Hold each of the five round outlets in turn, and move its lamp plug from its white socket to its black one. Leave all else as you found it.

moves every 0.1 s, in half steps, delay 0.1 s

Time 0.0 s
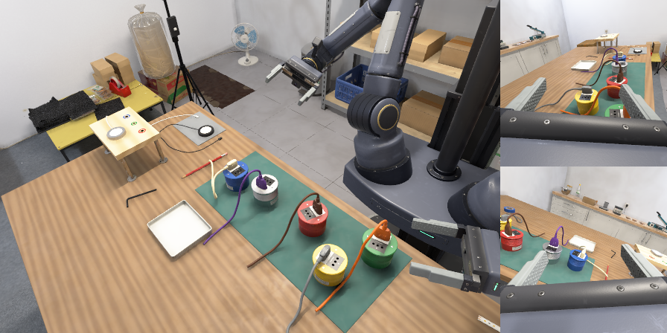C544 R511629458439507421426461554110e595570478 L559636330408507539539522589110e637563336

hold
R500494500 L500496500
R502484500e500484500 L500484500e500484500
R502468500e500468502 L502468500e498468498
R502456500e500456500 L502454500e502456500
R500446500e503454492 L502446500e512454505
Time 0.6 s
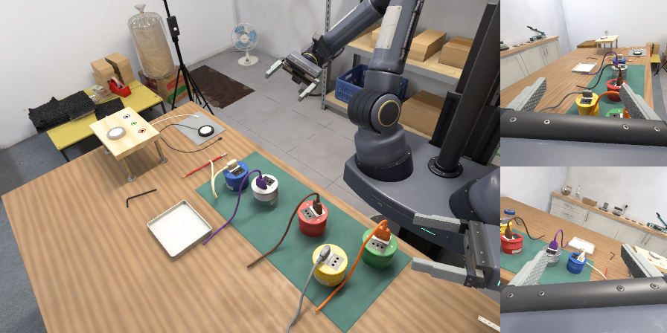C544 R511623458439507421426461554110e596564478 L559630330408507539539522589110e637557336

R500446500e503454492 L500446500e513454507
R500452500e502456498 L500454500e504456502
R500456500e500456500 L500456500e500456500
R500460500e500458502 L502458500e496458498
R502456500e500458500 L502456500e498458500
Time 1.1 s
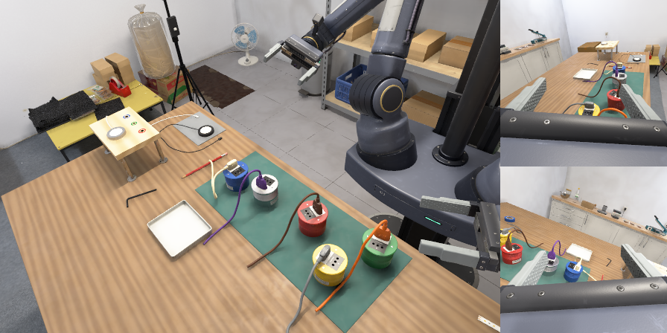C544 R510610458439507421426461554110e596552477 L559617330408507539539522589110e639546337

R502456500e500458500 L500458500e498458498
R502458500e498458502 L500460500e498458498
R500468500e497460510 L500468500e487460493
R500482500e495474510 L500480500e483472493
L500494500
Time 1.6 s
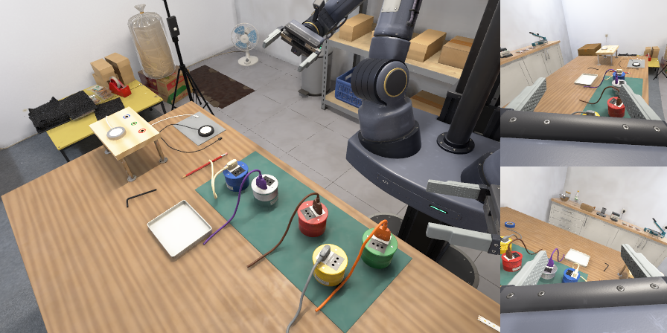C544 R511601458439507421426461554110e595542478 L559608330408507539539522589110e637536336

hold
hold
hold
R502500498500498500500
R509504485502486494500 L502506502502500500500
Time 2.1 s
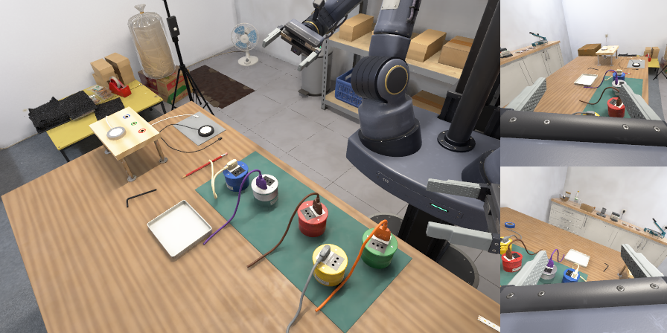C544 R511601458439507421425461554110e595542478 L559608330408507539539522589110e636536336

R516510467503472486500 L502512504506500498500
R522516446505464484500 L502524506506500494500
R527522432507464485500 L505530510503502492500
R532526420509464485500 L507538512501504490500
R534530413511464487496 L507542512499504488500
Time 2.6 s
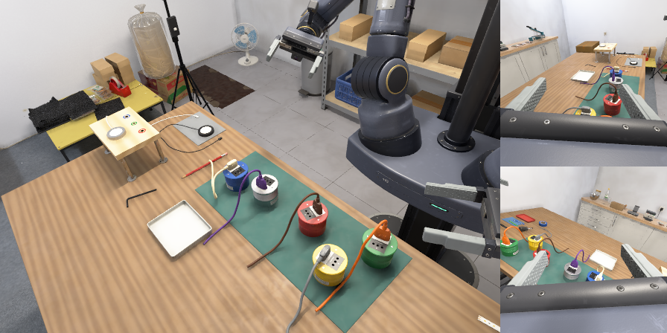C544 R516606444465518408409469528110e587540477 L560615332409511540541517589110e632537334

R538534407511462487500 L507546512499504486500
R538536407511464489483 L507546514499504486492
R539540403511464491500 L507550514497504486500
R539542403512464493469 L507550514497504484485
R539544401514464493500 L507552516497504484500
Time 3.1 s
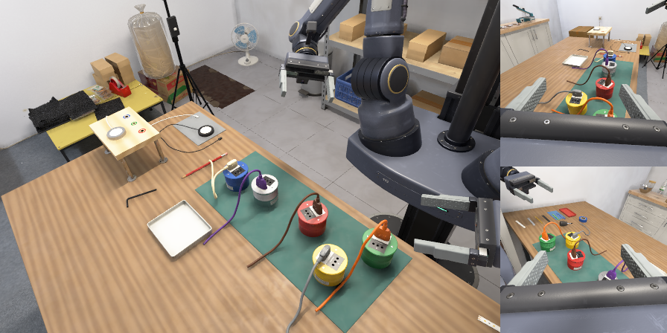C544 R526616419499529404403477494110e574537474 L561628335413523543546513588099e625540330

R539546401514466493460 L507552516497504484490
R539546401514466495469 L509552515497504484500e462514495
R539548401516466497500 L509552513497504484500
R538548405516466497500 L507550514495504484500
R538550407514468499500 L509550513495504484500
